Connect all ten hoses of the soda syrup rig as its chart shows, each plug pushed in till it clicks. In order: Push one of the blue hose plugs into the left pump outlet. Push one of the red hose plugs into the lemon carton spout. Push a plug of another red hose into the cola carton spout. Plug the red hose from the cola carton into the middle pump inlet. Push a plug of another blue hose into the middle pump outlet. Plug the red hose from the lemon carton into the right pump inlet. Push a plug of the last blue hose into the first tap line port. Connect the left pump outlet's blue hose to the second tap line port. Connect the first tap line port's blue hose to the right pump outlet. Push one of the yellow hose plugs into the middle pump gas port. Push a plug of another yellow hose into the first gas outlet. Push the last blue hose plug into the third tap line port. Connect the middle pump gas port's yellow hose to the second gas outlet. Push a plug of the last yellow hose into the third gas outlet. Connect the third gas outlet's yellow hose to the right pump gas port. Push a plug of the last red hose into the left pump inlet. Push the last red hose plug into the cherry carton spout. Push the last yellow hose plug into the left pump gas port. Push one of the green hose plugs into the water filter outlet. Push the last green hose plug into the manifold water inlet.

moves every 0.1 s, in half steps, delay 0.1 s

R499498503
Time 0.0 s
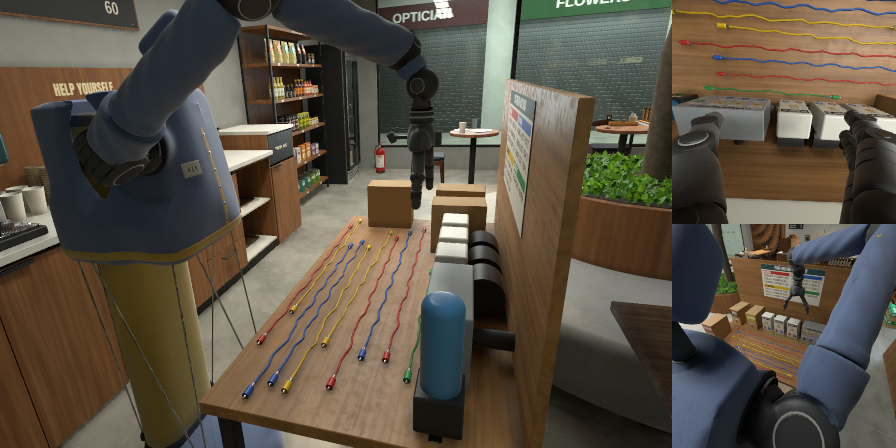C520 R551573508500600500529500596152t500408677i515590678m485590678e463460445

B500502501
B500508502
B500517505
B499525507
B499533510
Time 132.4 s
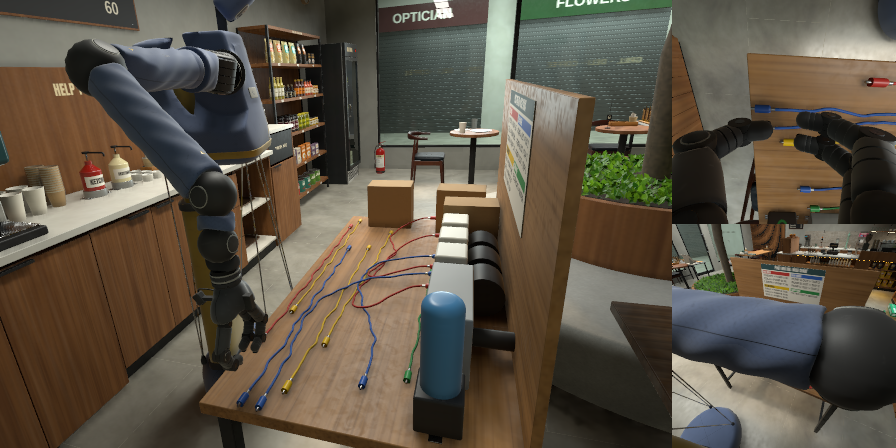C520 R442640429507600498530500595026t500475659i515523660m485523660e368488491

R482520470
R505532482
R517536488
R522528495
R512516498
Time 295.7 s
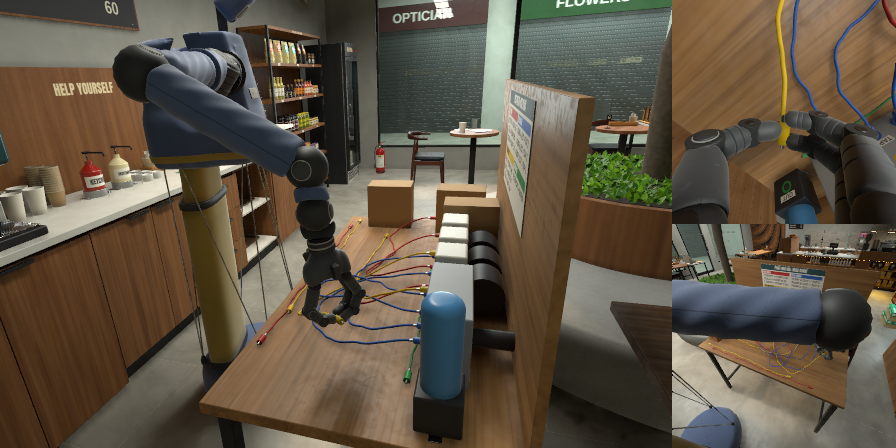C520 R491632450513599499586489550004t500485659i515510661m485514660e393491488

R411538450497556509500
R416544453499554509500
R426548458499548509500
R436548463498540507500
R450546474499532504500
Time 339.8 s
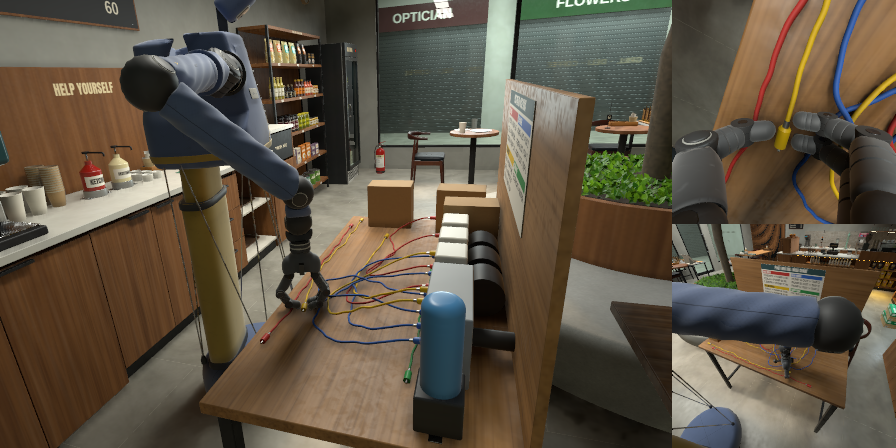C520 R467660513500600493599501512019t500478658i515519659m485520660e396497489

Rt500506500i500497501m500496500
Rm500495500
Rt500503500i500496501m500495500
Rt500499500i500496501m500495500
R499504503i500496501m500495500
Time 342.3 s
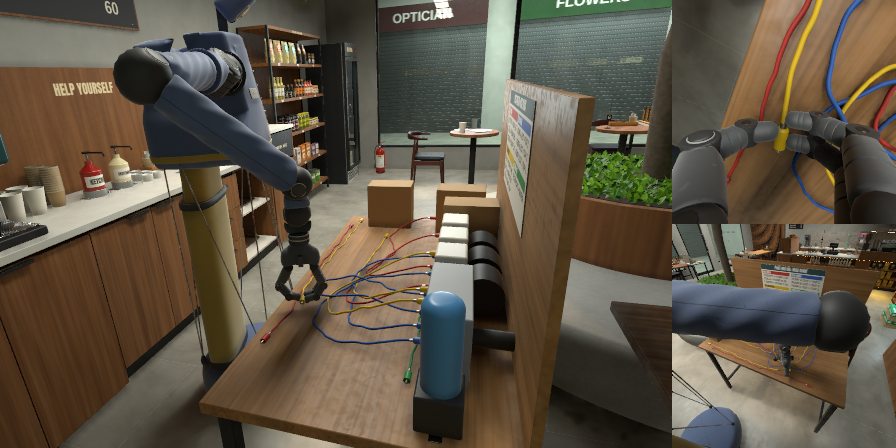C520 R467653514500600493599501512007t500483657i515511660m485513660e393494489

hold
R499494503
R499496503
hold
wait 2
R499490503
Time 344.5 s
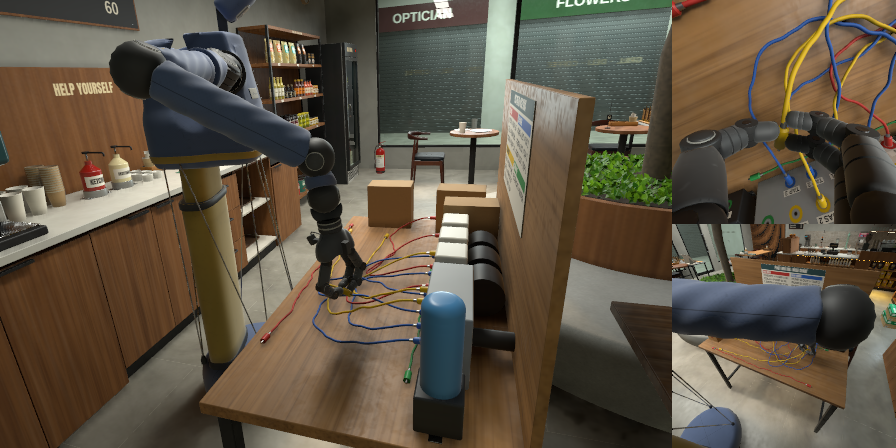C520 R500631480514599506563486577006t500483657i515511660m485512659e392490488

R576474422506448492500
R568476429505454494500
R561482441505460496500e598554513
R555490454504468499500e604550518
R558506465501476497500e608554523
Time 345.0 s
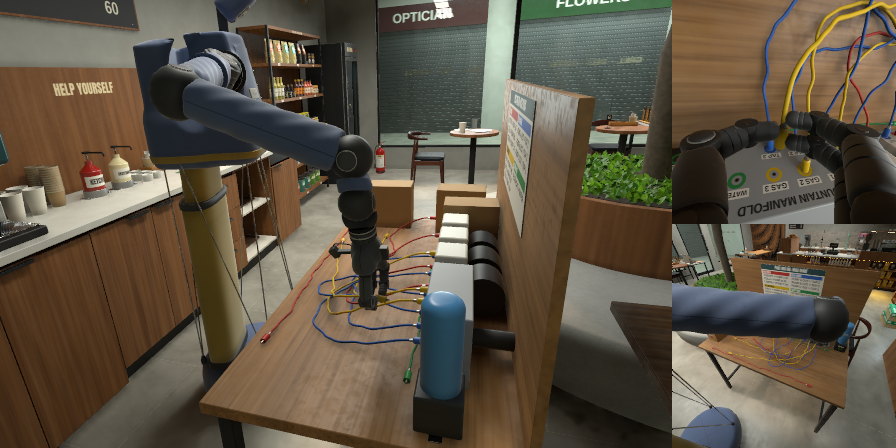C520 R518626462514597519527478594006t500483657i515511660m485512659e410503490

R561524479500486500500e608556531
R546538494498494501500e592546526
R540534500e576540522
R525524500
R515514502
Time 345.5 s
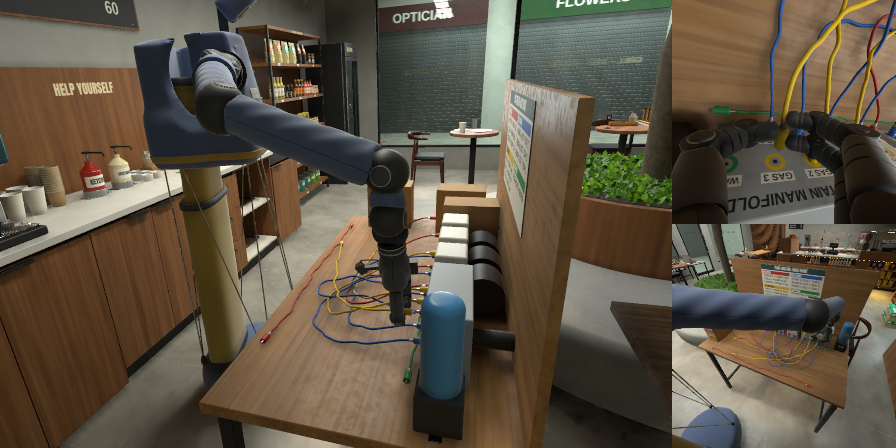C520 R532633458513597522517476596006t500483657i515511660m485512659e431513495

hold
hold
hold
hold
R501496502499500498500t500515492i500487492m500487493
R504496499499502496500t500519489i500484490m500484491
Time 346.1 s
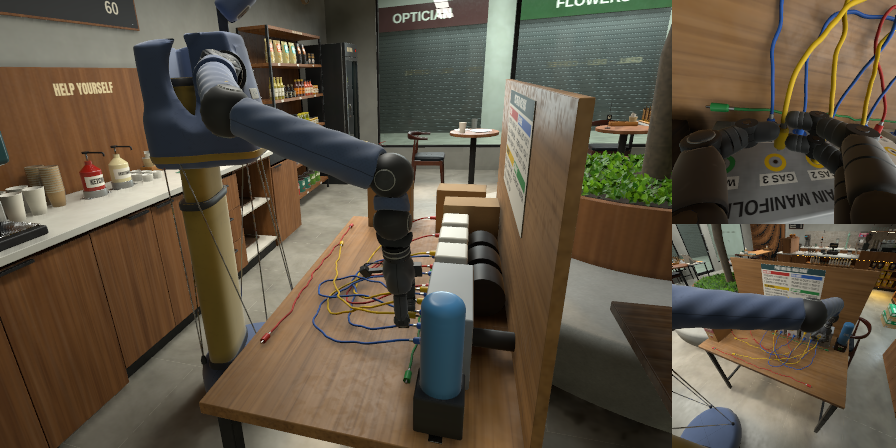C520 R533635458513597521517477596006t500483657i515511660m485512659e434515497

R510494497498502494500i500483490m500483491
R511492496498502494500t500519488
R513492496
R512494498499502496500t500518489i500484491
R511496501t500515492i500487493m500486493
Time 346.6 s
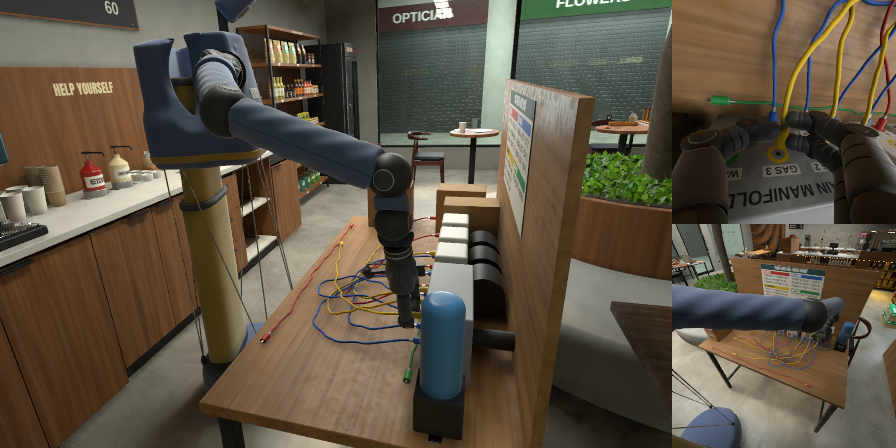C520 R536634456517597520517477596005t500484658i515510660m485512660e434515497

R506494500501500497500
R506496500506500498500t500517490i500485491m500484492
R508498500508500498500t500519488i500483489m500483490
R511498501508500498500t500520487i500482489m500482490
R513498500508500498500
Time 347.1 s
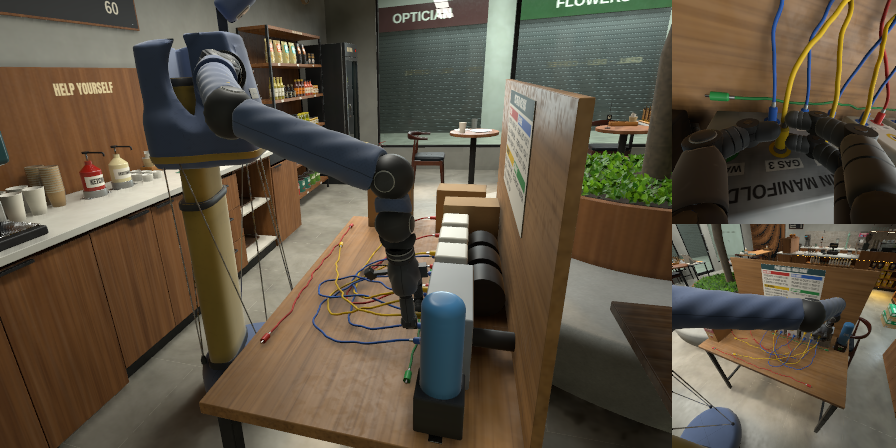C520 R538634456519596522518474595005t500484658i515510661m485512660e436516498

R515496500508500498500
R516496499508498498500
R513498502508498498500
R513496502506500498500
hold
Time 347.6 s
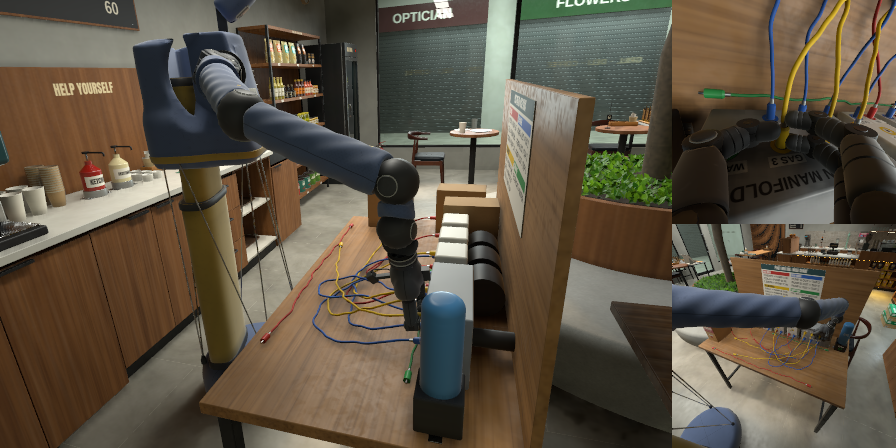C520 R539634455521593529517467593004t500484658i515510661m485512660e443518500

hold
hold
R509498503t500519488i500483490
R506498506t500511493i500492494m500490494
R504498507t500498498i500505498m500503498
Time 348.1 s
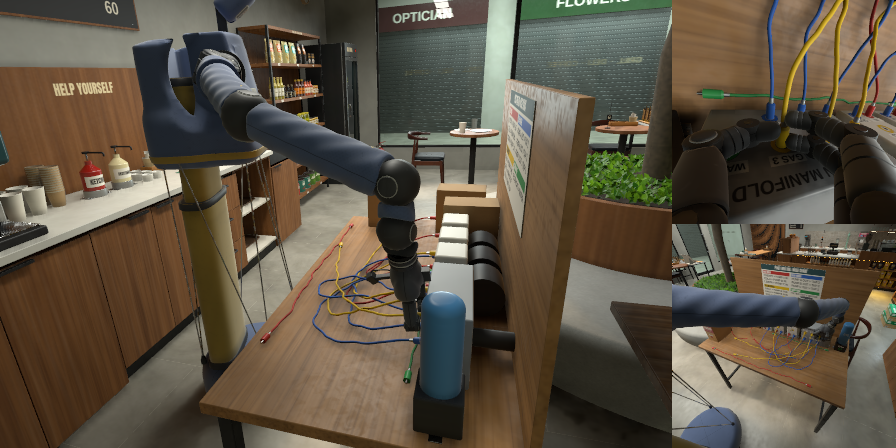C520 R539634455521593530517466593004t500484658i515510661m485513660e445519501

R500500508t500491501i500513500m500510500
R500498508t500490501i500513500m500511500
Rt500490502i500511501m500512501
Rt500497501i500504500m500509501
hold
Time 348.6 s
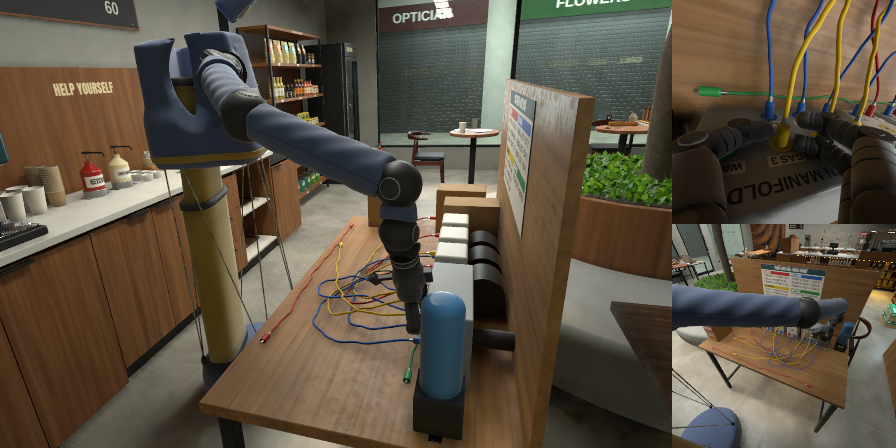C520 R540634455521593530517466593027t500474659i515524660m485523660e443518501

Rt500501500i500499500
Rm500499500
Rt500504500i500496500m500496500
R493490504t500504500m500495500
R488482502m500495500
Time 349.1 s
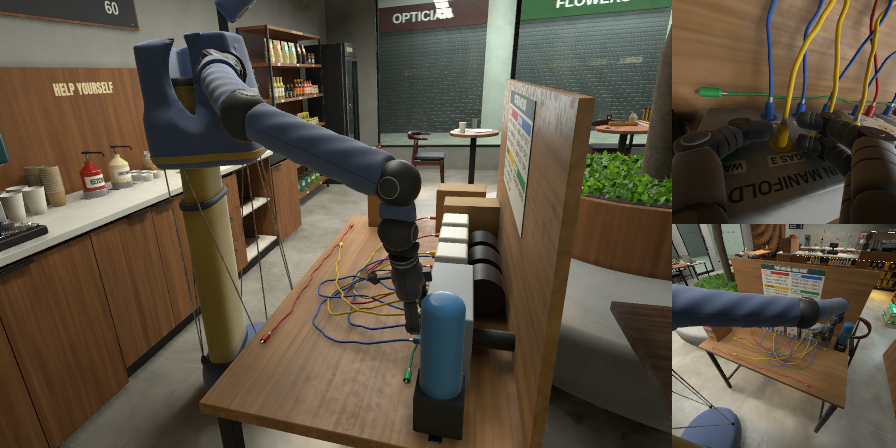C520 R540634455521593530517466593025t500476659i515522660m485525660e443518501

R479468498t500500499i500499499m500499499
R468458497t500505497i500495498m500496498
R451452503t500500499i500498499m500498499
R436454509500498500500t500504497i500495498m500495498
R438462522500494500500t500498501i500502501m500500501
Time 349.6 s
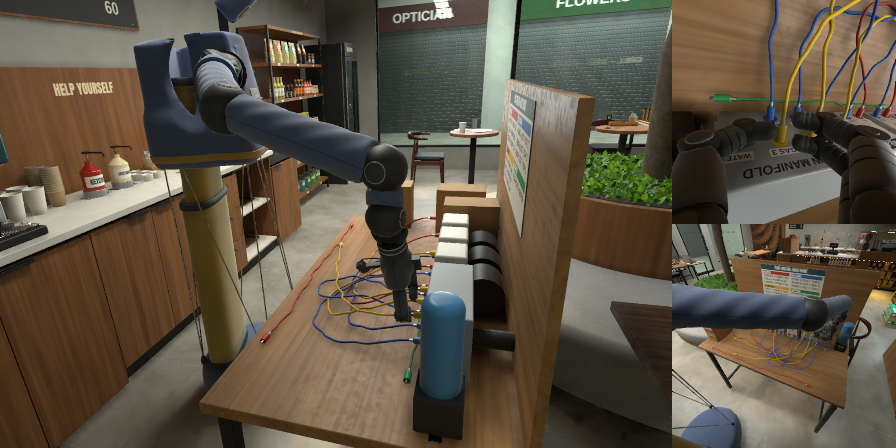C520 R532625454521593530517467593017t500480657i515518659m485520659e433513496

R450472534500490500500
R467488556499484503500m500501502
R476498572499478503500t500499501
R483506593496472501500
R481508608494466502500
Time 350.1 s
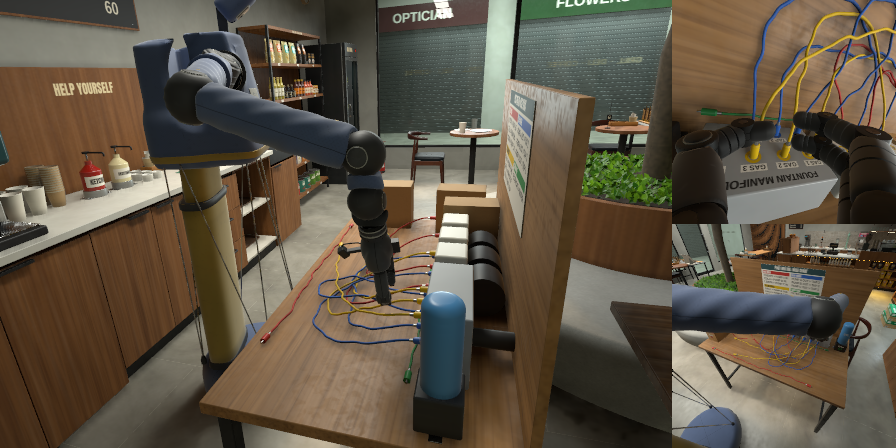C520 R523622467516594530504469595019t500479658i515520660m485520660e417506491

R477510622494462502500
R477510629494460502500
R478512631494460500500
R478512632494458500500
R478510631494458500500
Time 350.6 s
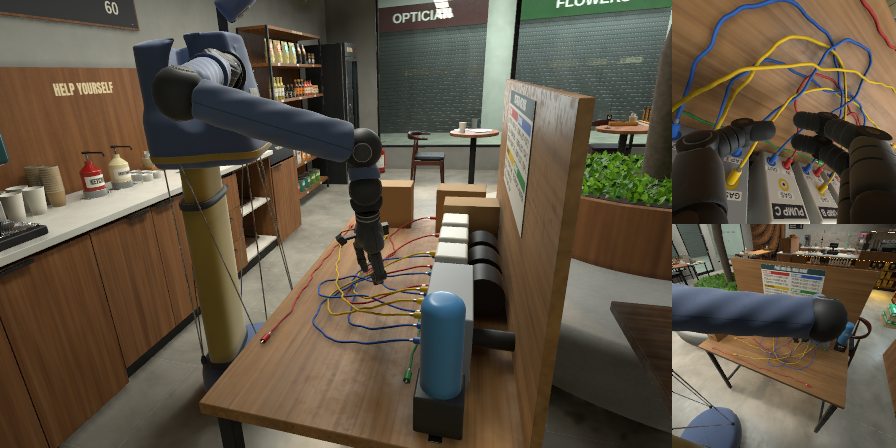C520 R517626498506596527472476593019t500478658i515520660m485520660e411503490

R478510632494458500500
R478512632496460499500e520512504
R478512632495460497500e525514505
R478512631495460497500e531522507
R476512631493458498500e538528509
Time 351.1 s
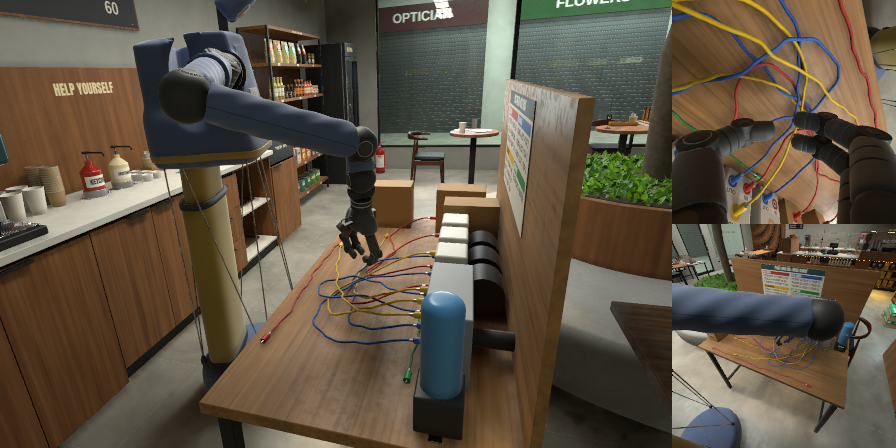C520 R511629532498598521440483578019t500479658i515520660m485520660e414505491

R477512633495458497500
R478512632494460495500
R478514631494460495500
R478512631496458495500
R478512631496458495500
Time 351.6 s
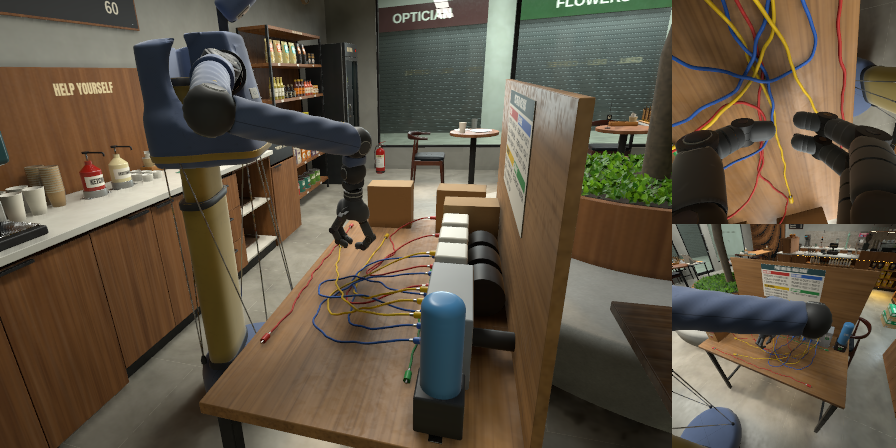C520 R505634565496599513415489551019t500479658i515520660m485520660e425514494

R477512633496460495500e570546529
R476512631496460493500e573546534
R478512631496460493500e577548539
R477512627498462494500e586530542
R479512620498464494500e596512546
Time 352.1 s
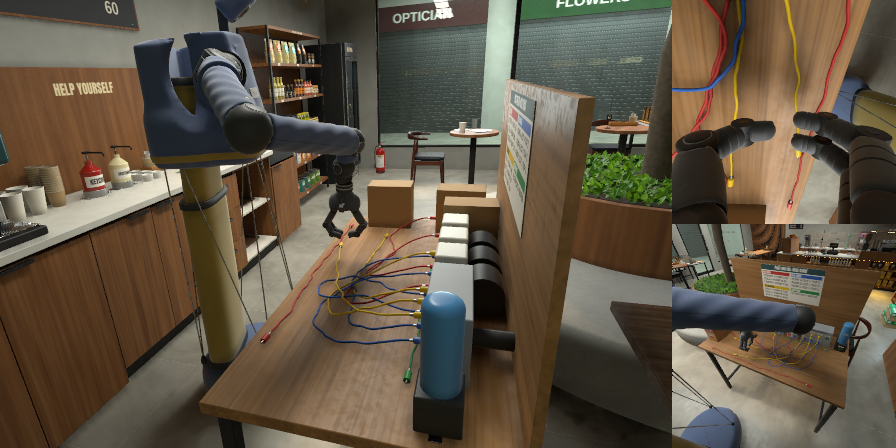C520 R499638599498600508402496517019t500479658i515520660m485520660e443526503

R482508602498468494500e589502543
R483508587498472494500e578498541
R487510565499478496500e554506531
R490516549501484497500e533514525
R492530530
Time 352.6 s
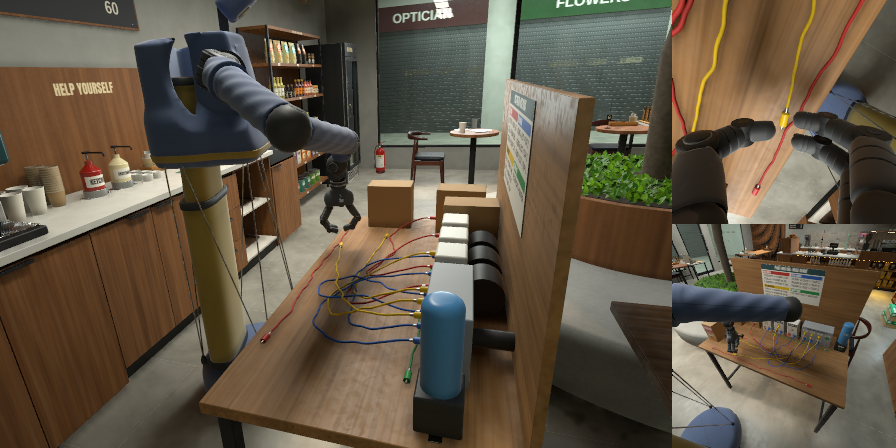C520 R495641621500600507400501492019t500479658i515520660m485520660e466529515

R496538514500498500500
R495534506500498500500
R499522503
R499508503
hold
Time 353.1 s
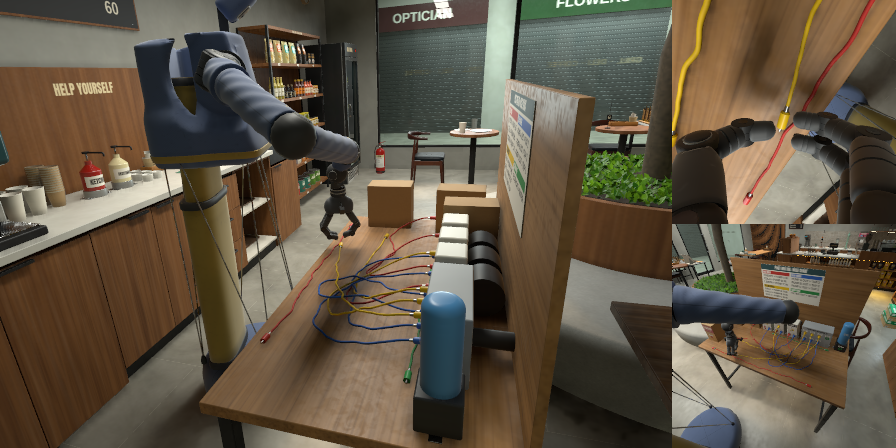C520 R495649624500600507401501489019t500479658i515520660m485520660e468534518

hold
hold
R498498501
R498500501
R499504503500502500500
R499512503
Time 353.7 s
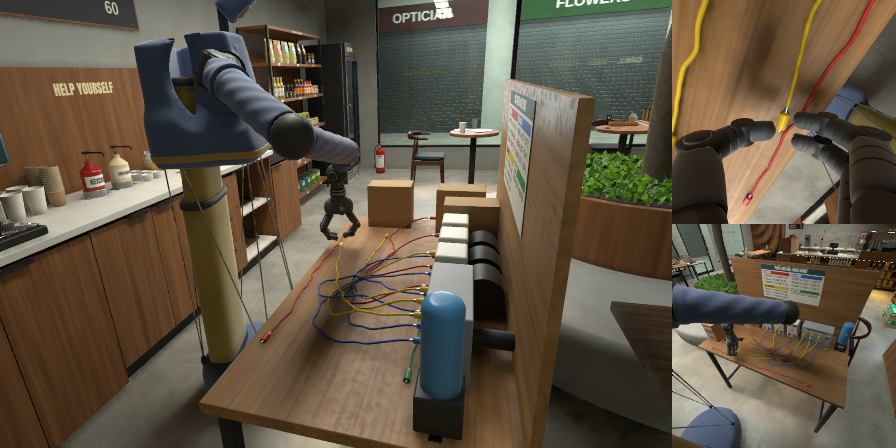C520 R495650624500600507401501489019t500479658i515520660m485520660e468534518

R501526502
R500534500500502500500
R501532502499504498500
R503522501499504498500
R507510502500506500500
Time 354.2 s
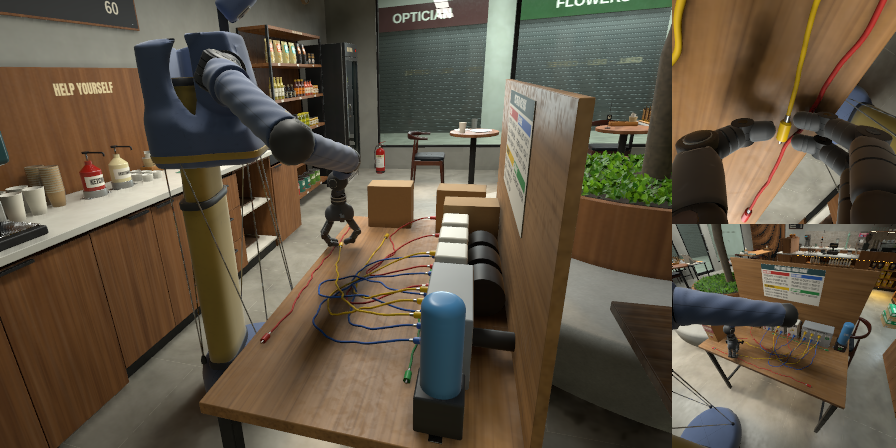C520 R495657624501600507400501492019t500479658i515520660m485520660e467538519

R509502501500510500500
R511498501499512498500
R512498498499512498500
R512496498500512500500
R511498501500512500500
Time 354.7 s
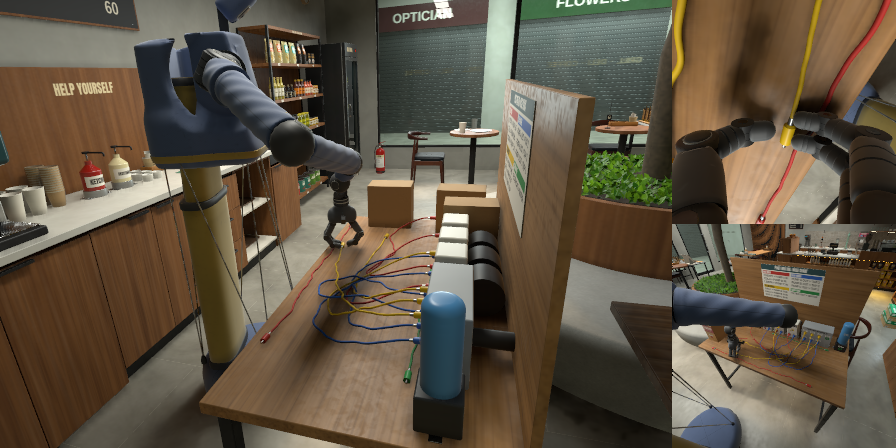C520 R498658623502600507400501501019t500479658i515520660m485520660e467539520

R511498501500510500500
R507498502500508500500
R503496501
hold
hold
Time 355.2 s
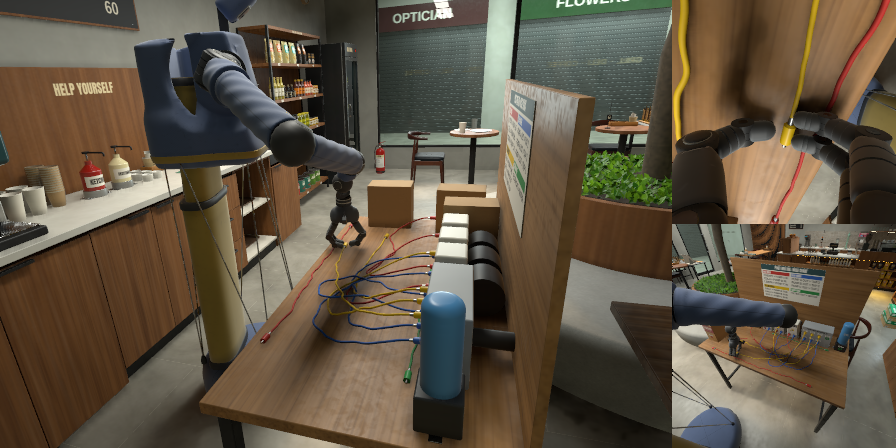C520 R500658623502600507400501508019t500479658i515520660m485520660e467539520

R494500502500496500500
R490504503
R490510503499496498500
R494512502
R496508501
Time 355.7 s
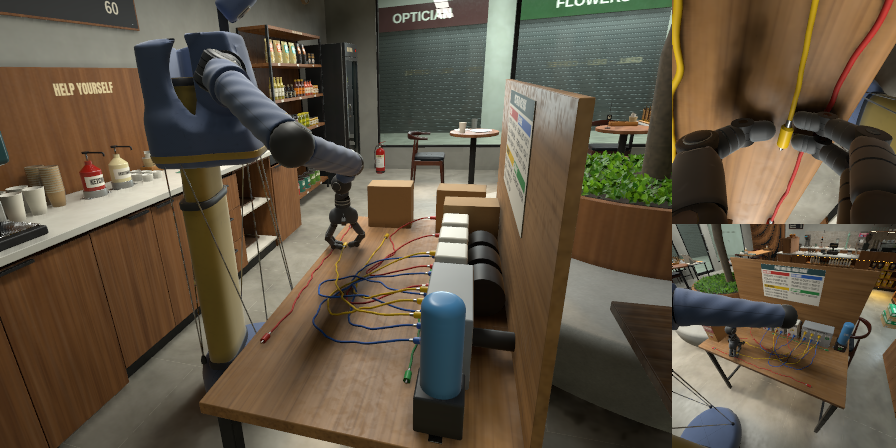C520 R499660623502600507400502505019t500479658i515519659m485520660e467540520

hold
R499504503500500500500i500501502
hold
Rt500504501i500498502m500496500
Rt500505501i500497502m500495500
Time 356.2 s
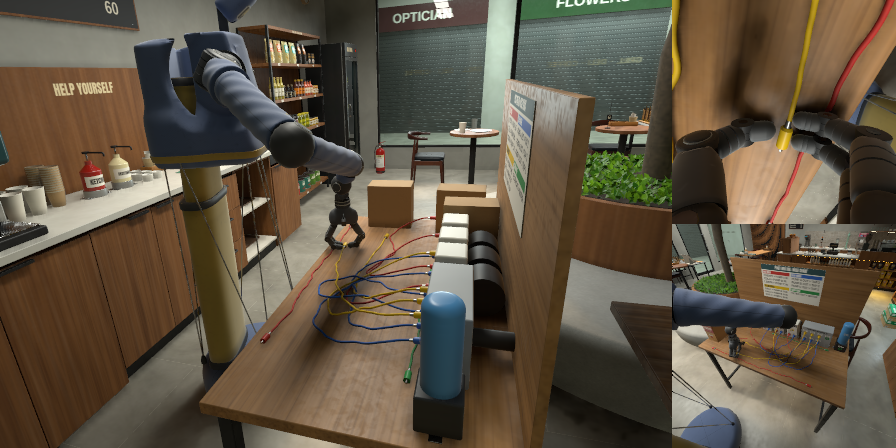C520 R499660623501600507400501505018t500479658i515519659m485520660e467540520

hold
Rt500504500i500496501m500495500
Rt500500499i500496501m500494500
Rt500498500m500499500
Ri500496501m500500499
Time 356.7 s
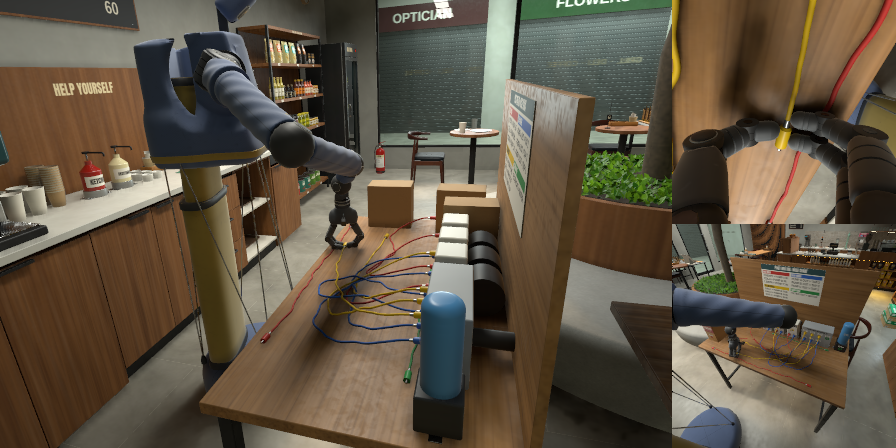C520 R499660623501600507400501505011t500483659i515516659m485515661e467540520

Ri500496501
Ri500496501
Ri500496501
Ri500496501
Ri500496501
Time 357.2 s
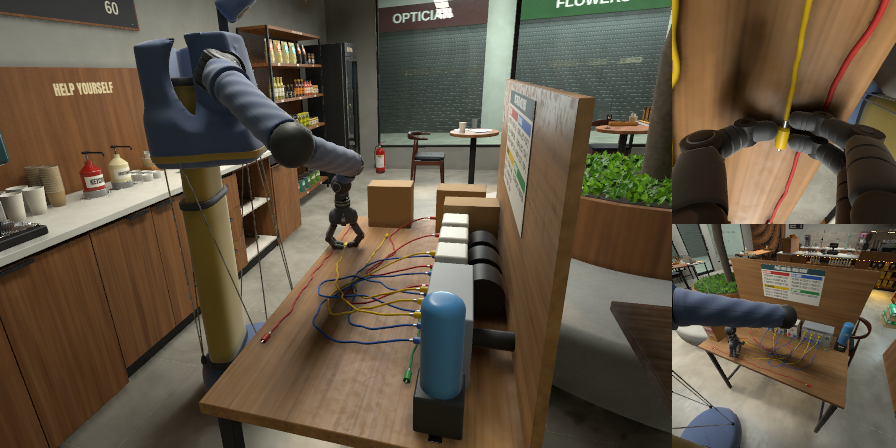C520 R499660623501600506400501505011t500481659i515515659m485516660e467540520

Ri500496501
Rt500504498i500498499m500497499
Rt500508496i500495498m500494497
Rt500511494i500492496m500491496
hold
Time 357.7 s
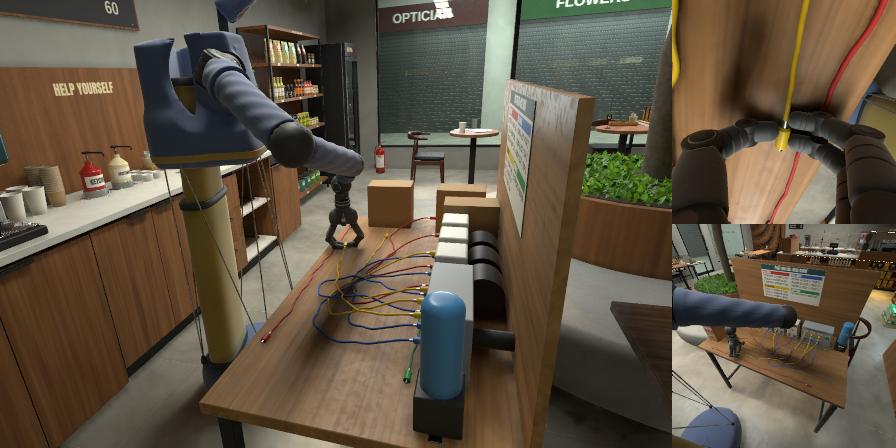C520 R499660623501600507400501505008t500484657i515514659m485515660e467540520

R500498500
R500492500t500508496
R499482503e498484492
R497472503m500491496
R499466503
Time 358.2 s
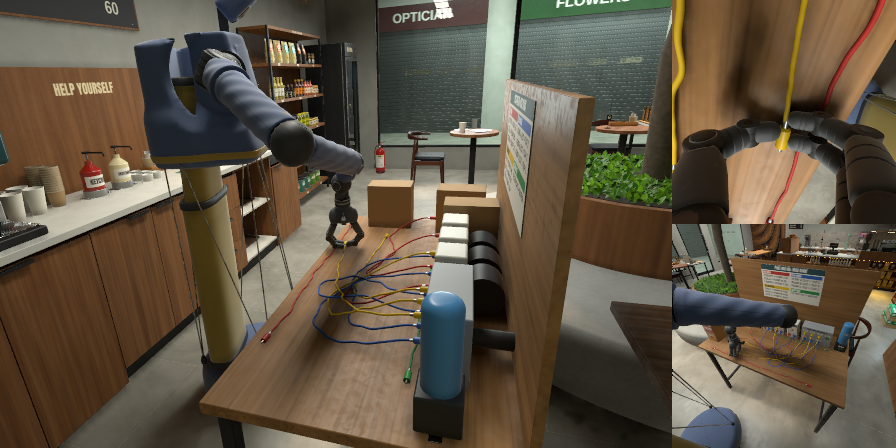C520 R499658623502600507400501505007t500485657i515513659m485515660e467539520

R498466501
R499474503
R499482503
hold
hold
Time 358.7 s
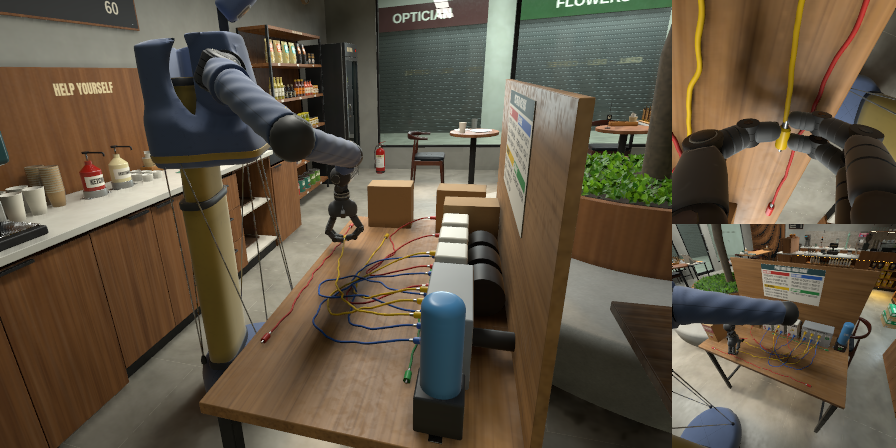C520 R499652623502600507400502505007t500485657i515514659m485515660e468536519

hold
hold
R499490503t500511494i500490495m500489494
R499480503t500517490i500485492m500484491
R499464503t500518489i500484491
R497452499500502500500m500483490
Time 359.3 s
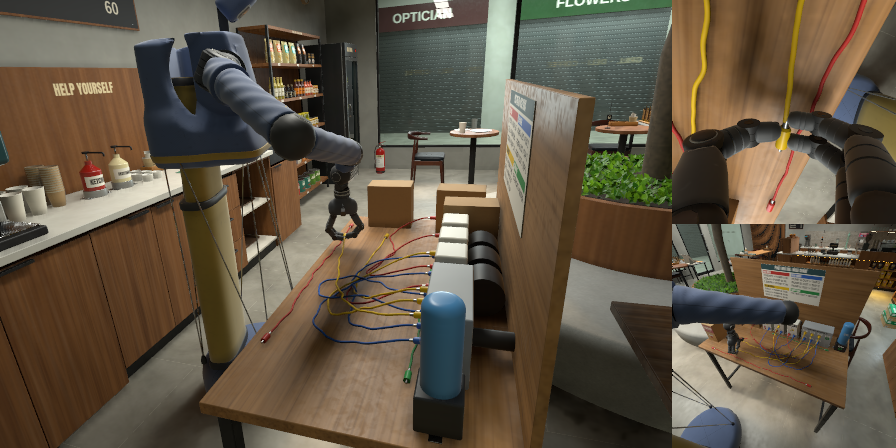C520 R499650623502600507400502505006t500486657i515513659m485515660e468535519

R503450489500506500500i500484491
R509456474498512501500
R516468457499522503500
R523478438501530502500
R531482417500538500500
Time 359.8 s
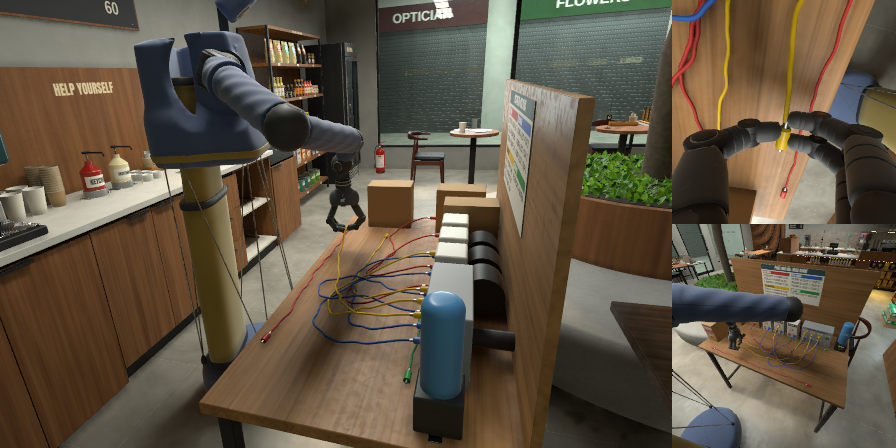C520 R502639616502600506401501517006t500486657i515513659m485514660e465528514

R535480403500546500500e436456455
R540478393498552501500
R544478386497554499500
R543482384499554498500
R544482379499556498500
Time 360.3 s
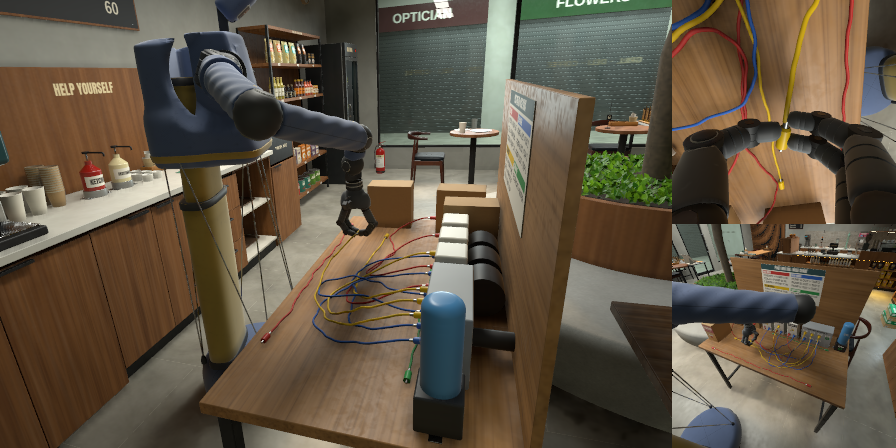C520 R513635589505600505418501557006t500486657i515513659m485514660e450518503

R545482381498556501500
R545482381498556501500e461472481
R545482383497558499500e466474484
R545482381497556499500e471482488
R543482384497556499500e479488492
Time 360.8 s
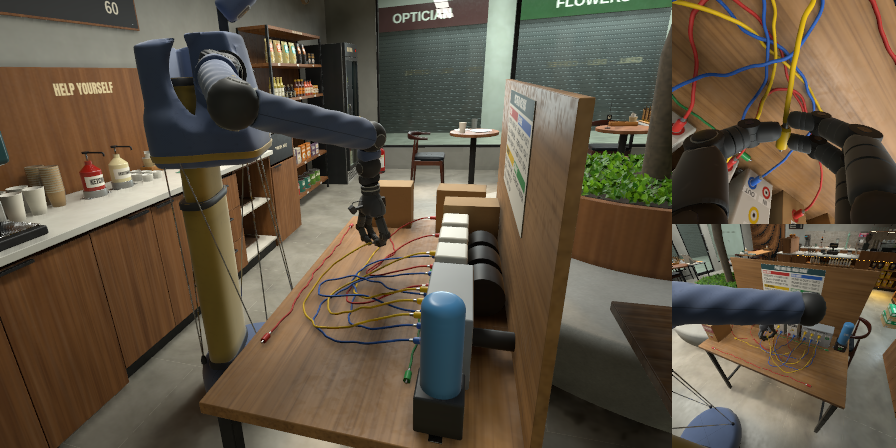C520 R525631557506600502457501590006t500486657i515513659m485514660e438511497

R543480384497556499500e486488494
R541482391497552499500e492490496
R538482400497546499500
R536486415497540499500
R534496433497532499500
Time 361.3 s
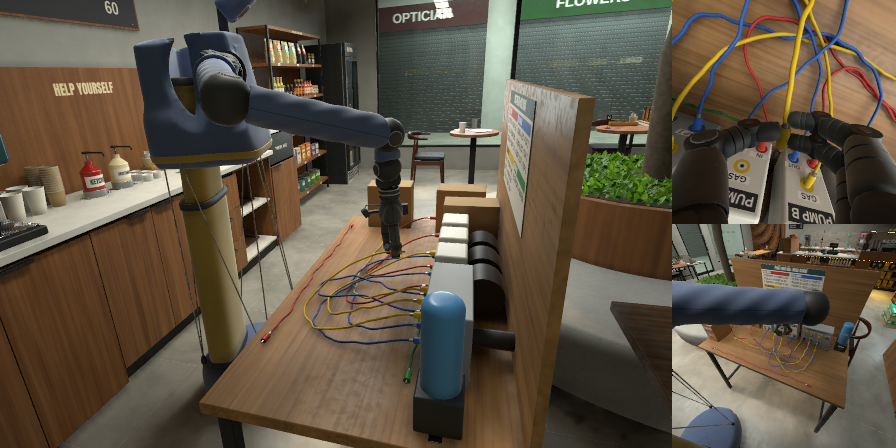C520 R537627528506600499502501600006t500486657i515513659m485514660e434508496

R537514451497522499500
R542530466497512499500
R542536479
R536536489500502500500
R524526495
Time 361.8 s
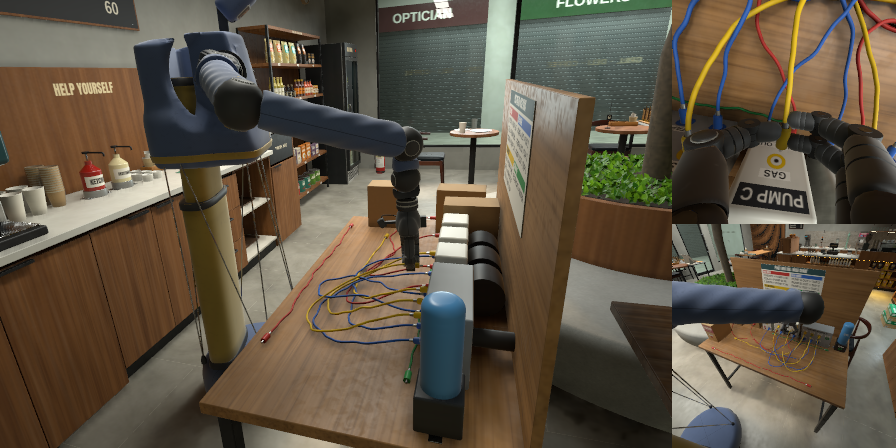C520 R548634517506600498516501599005t500486657i515513659m485514660e441512499

R515514500
R504502499
R499498503
hold
hold
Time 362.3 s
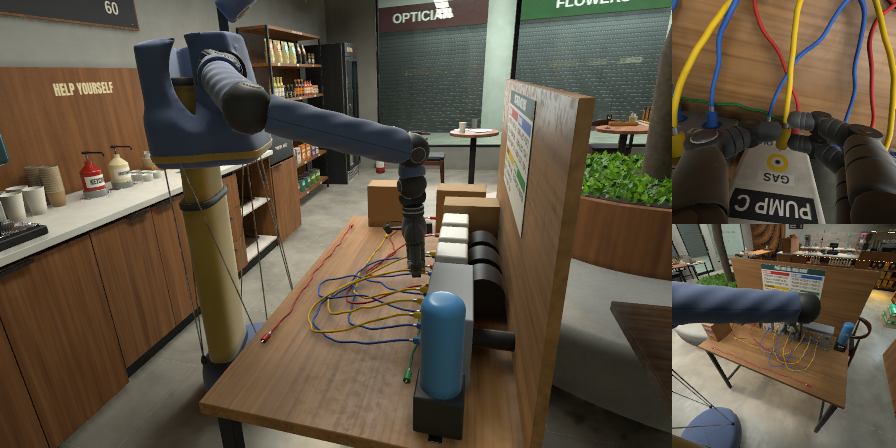C520 R551637516506600498517501599006t500486657i515513659m485514660e445514500

hold
R503496501
R506496500499500498500
R512496498
R516496497497502499500
R516496497
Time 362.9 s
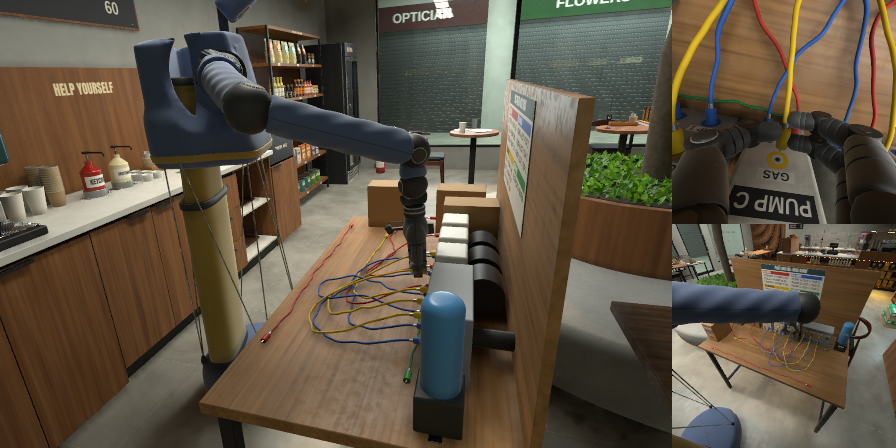C520 R552637516507600498517501599005t500486657i515513659m485514660e446514501

R514496498499500498500
R510496497501500497500
R508494498
R506494500504500499500
R508496500506500498500
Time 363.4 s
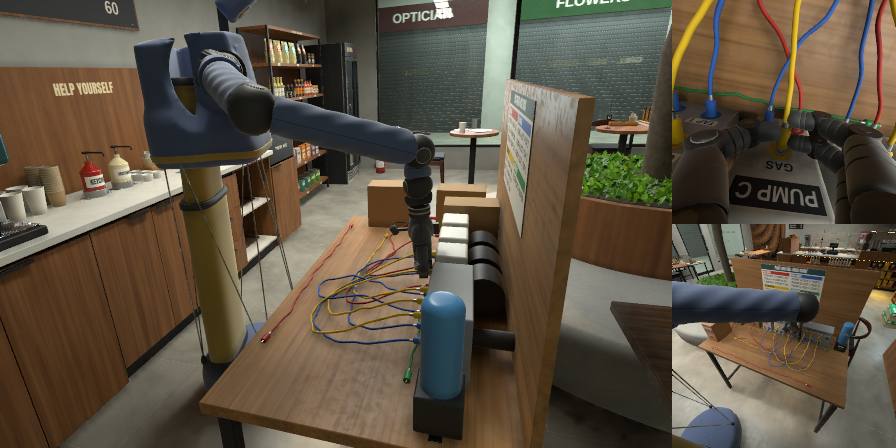C520 R556637515508600498517501598005t500486657i515513659m485514660e448515502

R510496499508500498500
R512494498509500495500
R516494497509500495500
R516494497510500497500
R518496498508500498500
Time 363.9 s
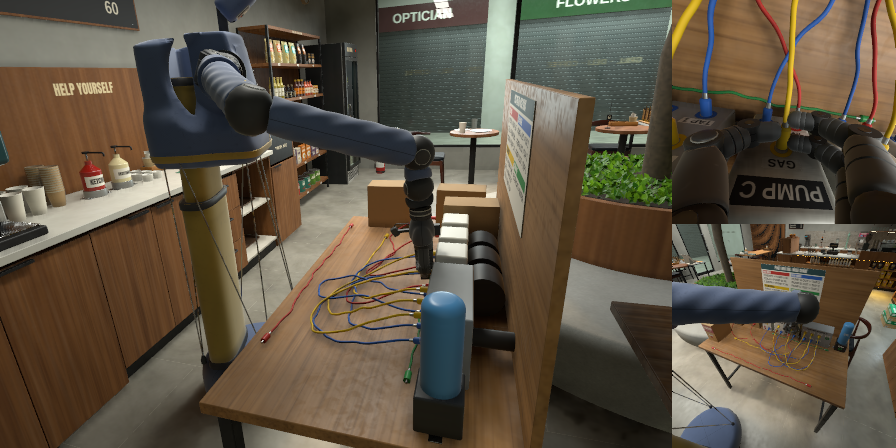C520 R557637515510599504517494598005t500486657i515513660m485514660e446515501

R513496500506500498500
R513496500
hold
hold
R509496501t500516490i500486492m500485492
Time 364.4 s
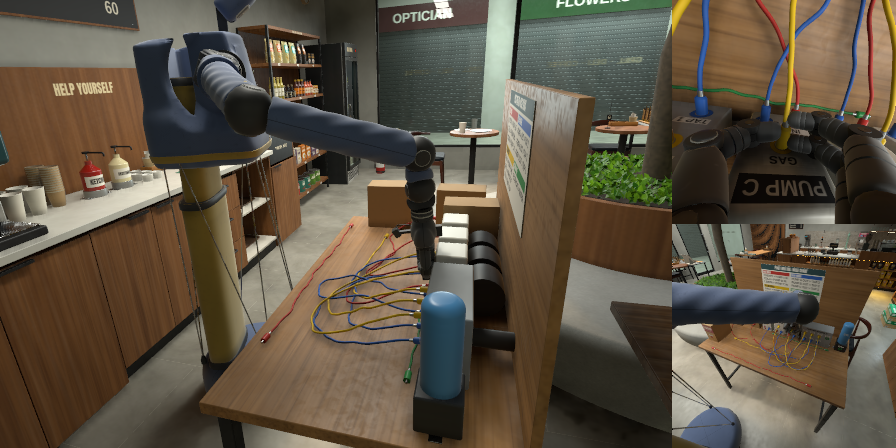C520 R558637514511599508517490598005t500486657i515513659m485514660e446516501

R507496502t500506496i500495496m500494496
R503496503t500494501i500506500m500505500
R501496504t500489502i500510500m500509500
Rt500489503i500510501m500510501
Rm500509501
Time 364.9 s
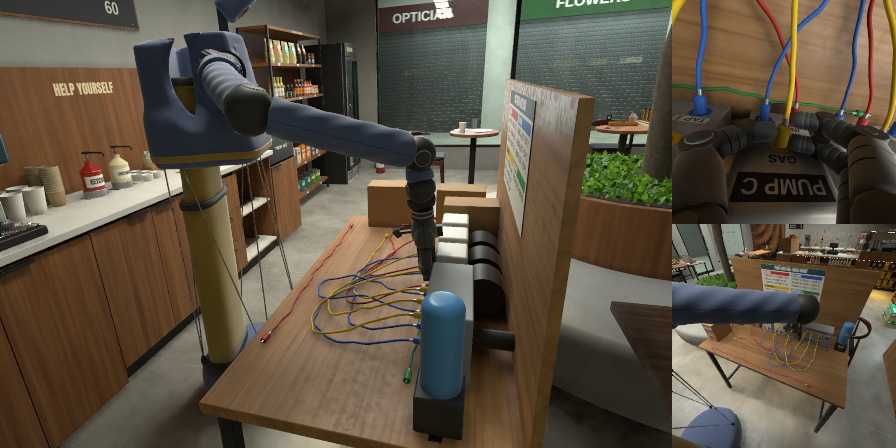C520 R558637515511599508517490598018t500479658i515519659m485519659e446515501

Rt500498500i500502500m500506501
hold
hold
Rt500501500m500498500
R497496503t500504500i500497500m500496500
R494490502m500495500e504494501
